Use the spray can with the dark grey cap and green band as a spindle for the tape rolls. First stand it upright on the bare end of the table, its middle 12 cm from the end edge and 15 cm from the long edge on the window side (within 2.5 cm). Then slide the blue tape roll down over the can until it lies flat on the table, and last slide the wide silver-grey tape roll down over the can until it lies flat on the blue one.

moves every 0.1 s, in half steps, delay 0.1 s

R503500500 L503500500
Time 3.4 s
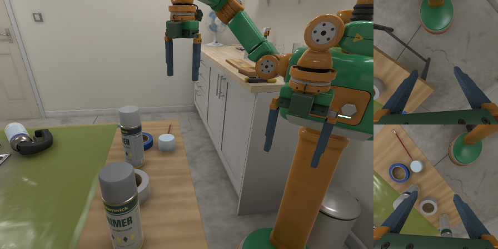C526 R498539404501600501580500440080e533493437 L555564343500600500580500440080e602512324

R504506498497500500500
R503516492490500500500
R502532484480502500500
R503548472472502501500 L503500502
R503560460462502501500
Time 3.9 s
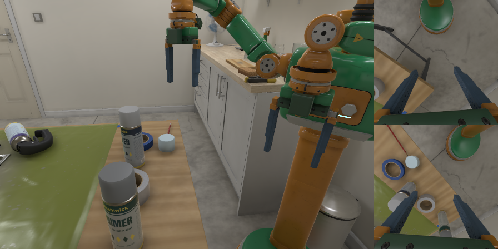C526 R497545401501600490579494440080e533496441 L555564343501600500580500440080e602512324

R502564447453500500500e492570554
R500556436449498502500e495566544
R499544424446496505500e499554532
R494526414448496509500e494546518
R488508409453494513500e485540504
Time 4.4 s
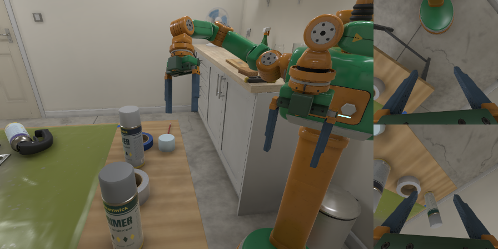C526 R497560384500585447581469450080e531512453 L555564343501600500580500440080e602512324

R480494403458494516500
R474484401463494520500
R468478402472496521500
R462476404478498523500
R454482408484502525500
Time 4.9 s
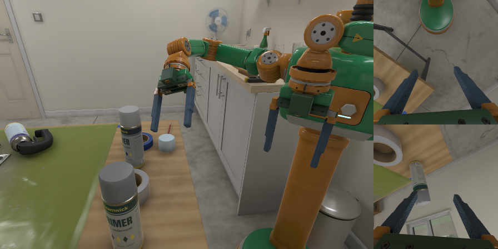C526 R491557357493563422589468466080e522524449 L555564343501600500580500440080e602512324

R447486411490504527500
R440492413494508528500
R438500416499512529500e478538406
R442506427501514526500
R447508441503514522500
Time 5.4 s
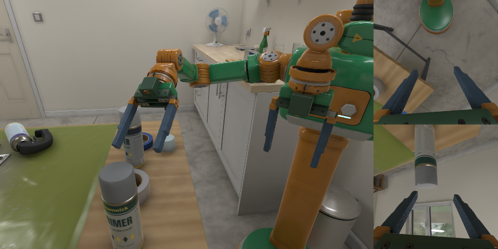C526 R476555332476553419593488465080e512542425 L555564343501600500580500440080e602512324

R457510458504512518500
R469510475503508512500
R482508491501506506500
R492506501
hold
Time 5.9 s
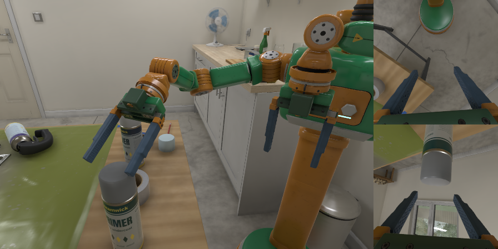C526 R468557322465552422591500459080e511544412 L555564343501600500580500440080e602512324

hold
hold
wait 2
R505498504
hold
hold
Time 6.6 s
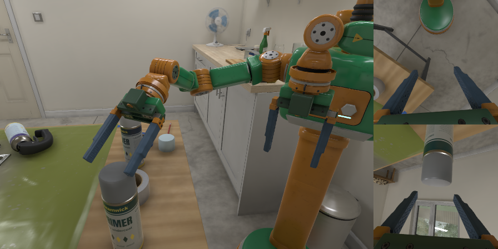C526 R468557323465552422591500459080e511544412 L555564343501600500580500440080e602512324

R503502500
R501508498
R500516497502500501500
R498528496
R496538495
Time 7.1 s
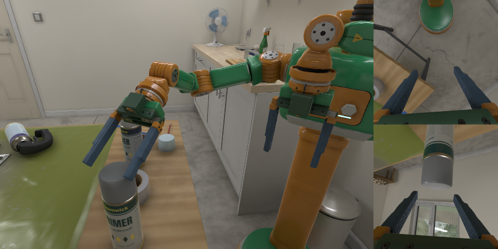C526 R467560322465552422591500459080e512545412 L555564343501600500580500440080e602512324

R498544496499500502500
R501548498
R504550501
R503552502
R503554502
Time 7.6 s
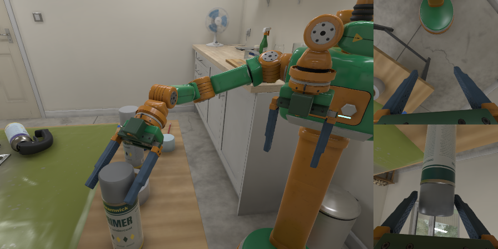C526 R466573321465551422591500459080e513550412 L555564343501600500580500440080e602512324

R503554502
R502542501
R503526500
R504512501
hold
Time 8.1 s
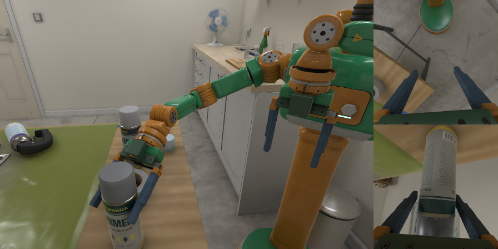C526 R466584321465551422591500459080e515554411 L555564343501600500580500440080e602512324

hold
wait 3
R506496499
hold
hold
hold
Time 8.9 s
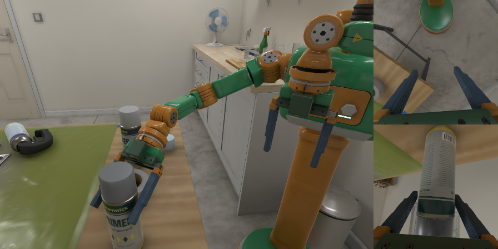C526 R467584321465551422591500459080e515554411 L555564343501600500580500440080e602512324

R502500501500500500460
R502500501500500500460
R504498501500500500460
R504498501500500500490
R506496502500500500490
R506490502500500500490
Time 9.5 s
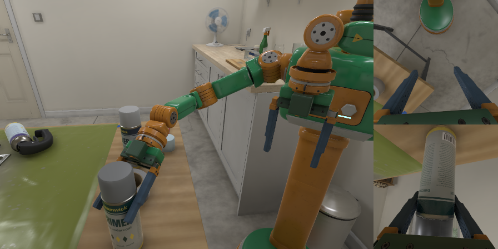C526 R466584321465551422591500459065e515554411 L555564343501600500580500440080e602512324

R514484508500502500500
R526478515499504502500
R536480522499508502500
R541484528500512500500
R540494527500514500500
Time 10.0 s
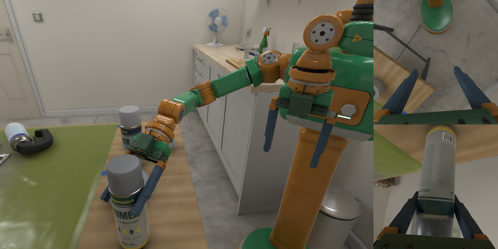C526 R470581324461551423590501455065e515554417 L555564343501600500580500440080e602512324

R532504521500512500500
R523510512500510500500
R517514508
R512510504
R509506502
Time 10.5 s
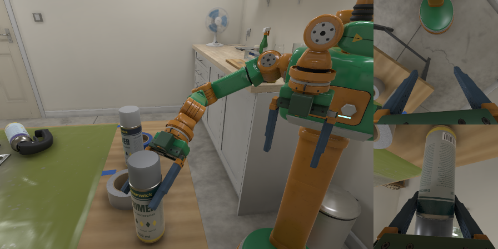C526 R477583329454552428585501447065e517557422 L555564343501600500580500440080e602512324

R504502501
hold
R504498501
hold
hold
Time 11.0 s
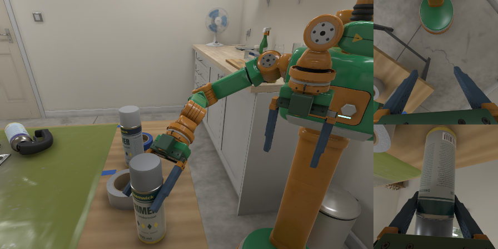C526 R478584329454552428585501447065e517558422 L555564343501600500580500440080e602512324

R502500501500500500515
hold
R504500501
hold
R506496505
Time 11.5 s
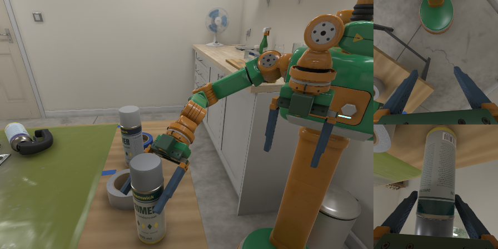C526 R478584329454552428585501447080e517558422 L555564343501600500580500440080e602512324

R509492512
R516484522e495482524
R525474533
R531468545
R533464549
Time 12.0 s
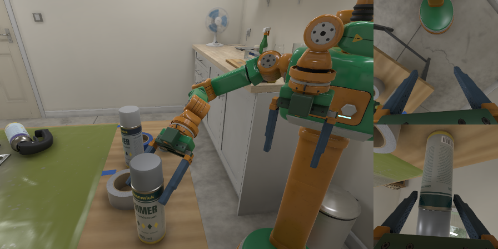C526 R481581334454552428585501447080e516554427 L555564343501600500580500440080e602512324

R526460549498502499500
R515454551500508497500
R495448554500514497500
R475440557499520494500
R460434560499524492500
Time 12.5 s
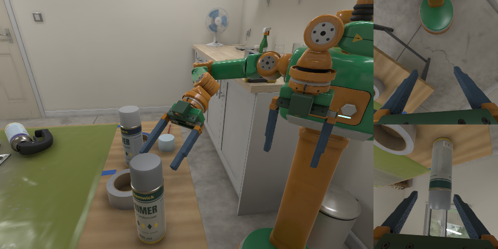C526 R485570348451552430581499442080e517539440 L555564343501600500580500440080e602512324

R451432566499530492500
R449434572500532493500
R450440577500532493500
R451448586502532491500
R455454591502532491500
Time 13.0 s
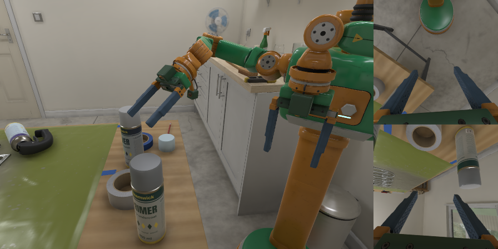C526 R472553365439556445563493423080e523519448 L555564343501600500580500440080e602512324

R457466595502532491500
R460476600503532492500
R464490605505530494500
R467502608505528494500
R474516605505526494500
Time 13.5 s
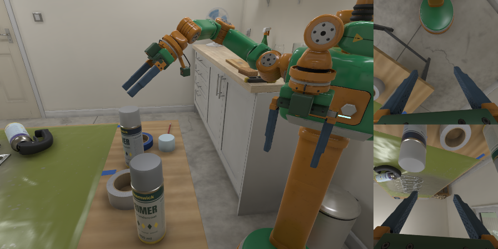C526 R460545391431563464539491408080e532510453 L555564343501600500580500440080e602512324

R478530603506522492500
R482544598508520493500
R485554594508518493500
R490564587508514493500
R494572582508510493500
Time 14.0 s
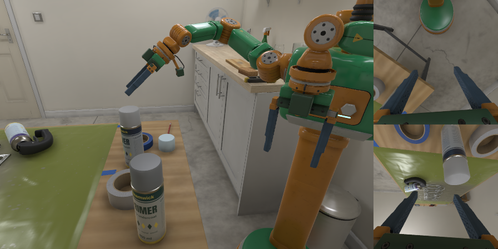C526 R453555417430569480521493402080e538510457 L555564343501600500580500440080e602512324

R494578575506508495500
R496584569506506495500
R498588563506504492500
R498590556506502492500
R500592550506500495500
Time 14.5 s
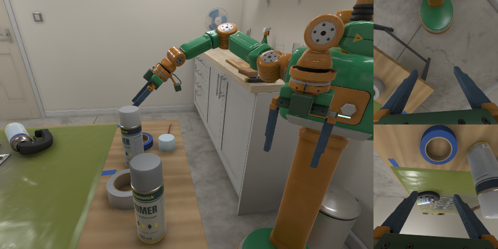C526 R451576436433573487515496401080e537515459 L555564343501600500580500440080e602512324

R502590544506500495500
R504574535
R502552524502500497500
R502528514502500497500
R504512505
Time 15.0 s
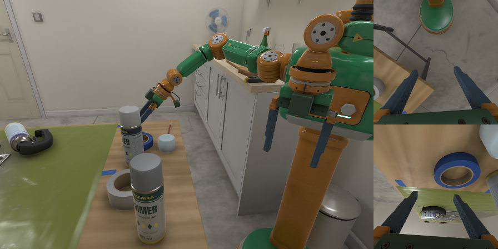C526 R450597447436576489515499401080e532524458 L555564343501600500580500440080e602512324

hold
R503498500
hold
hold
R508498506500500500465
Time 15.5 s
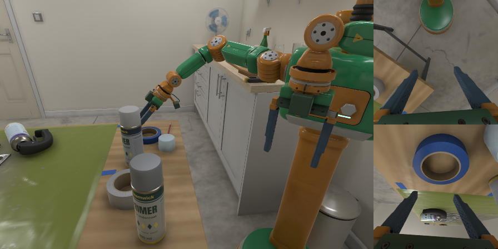C526 R450599447437577490515499401080e531525457 L555564343501600500580500440080e602512324

R514500515
R521500528502500501500
R527500537
R527504540
R525514536
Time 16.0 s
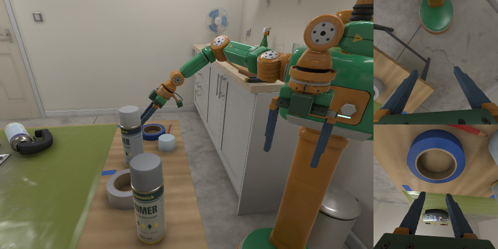C526 R454599453436576490515500401045e535525461 L555564343501600500580500440080e602512324

R520528527
R512538517
R507542508
R503538502
R503526500
